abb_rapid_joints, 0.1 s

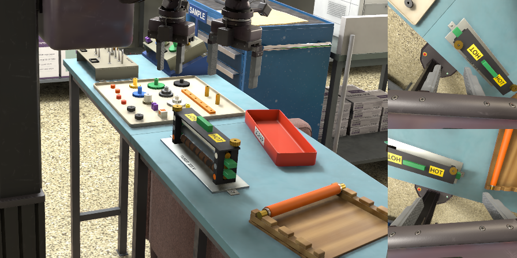R joints 126 35 -122 130 -65 16 159, 363 -126 276, 0 0 -100, 37 -93 0, 110. L joints 120 33 -126 136 -60 5 -133, 321 127 226, 0 0 -100, 65 -76 0, 42. Torso joints 931. Base. Camera -334 -1339 706, 42 83 -37, 90 -43 6
T_ROB_R: MoveAbsJ [125.9,35.5,-121.8,130.3,-64.6,15.6,158.7], vmax, fine, tool0;
T_ROB_R: g_MoveTo 110.0;
T_ROB_L: MoveAbsJ [120.2,32.9,-125.5,136.0,-60.0,4.8,-133.1], vmax, fine, tool0;
T_ROB_L: g_MoveTo 41.7;
Set_torso [930.5];
Set_base [0.0,0.0,0.0];

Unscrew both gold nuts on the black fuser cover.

T_ROB_R: MoveAbsJ [126.1,35.8,-121.8,130.7,-64.6,15.5,158.8], vmax, fine, tool0;
T_ROB_L: MoveAbsJ [120.2,32.7,-125.3,136.2,-60.1,4.8,-132.6], vmax, fine, tool0;
Set_base [13.6,12.6,-0.7];
